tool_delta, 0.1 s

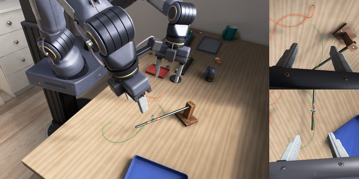R 25 337 365, 27 94 20, 59 0 -81, 55. L 146 388 567, -7 99 -16, 92 0 -39, 66. Camera 1300, 4 63 78, 100 -6 0

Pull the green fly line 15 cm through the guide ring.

done
